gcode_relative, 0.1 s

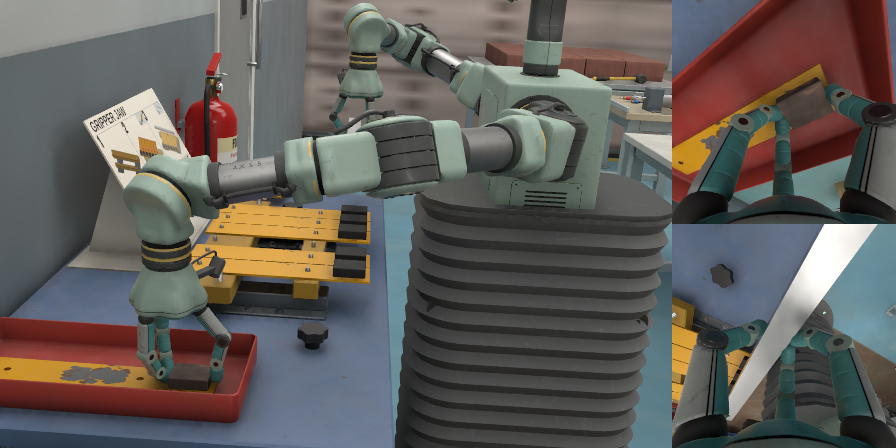R 340 -281 184, 0 0 -100, -100 0 0, 21, tips 0 -30 147, 9 10 142, -7 10 142. L 556 516 23, -2 -4 -100, -100 2 2, 32, tips 0 57 146, 5 -6 147, -6 -5 146. Base. Camera 329 1415 516, 3 -95 -30, -100 -5 5

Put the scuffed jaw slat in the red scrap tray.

T1 G91 G1 X0.0 Y0.0 Z0.0 A0.0 B0.0 C0.0 S5.4
T2 G91 G1 X0.0 Y0.0 Z0.0 A0.0 B0.2 C0.0 S36.3
T2 M100 (thumb) 0.0 1.3 0.1
T2 M100 (index) 1.4 -0.8 0.2
T2 M100 (middle) -1.1 -0.8 0.2
